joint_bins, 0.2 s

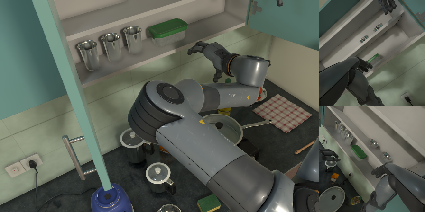R joints 53 121 -18 114 114 -78 28, 468 -380 729, 0 0 -100, 100 0 0, 96, tips 17 -13 122, 29 106 124, 6 107 125, -18 107 121. L joints 110 34 -97 119 27 -78 115, 524 -170 563, 56 -17 -81, -79 21 -58, 96, tips 17 12 122, 29 -107 123, 6 -107 125, -18 -107 121. Torso joints 803. Camera 110 483 1093, 52 -52 -68, -74 -67 -6

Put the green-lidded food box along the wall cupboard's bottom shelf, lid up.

done
